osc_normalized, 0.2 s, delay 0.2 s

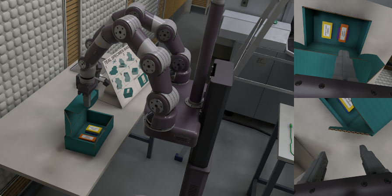R 500 -114 205, 1 16 -99, 53 84 14, 72. L 424 92 236, 0 0 -100, 2 100 0, 0. Base. Camera -72 1241 1125, 15 -82 -55, -96 -26 11

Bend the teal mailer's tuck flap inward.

[0.005, -0.001, -0.003, 0.000, 0.000, 0.000, -0.53, -0.012, 0.016, 0.152, 0.000, 0.001, -0.007, 1.00, 0.000, 0.000, 0.000]
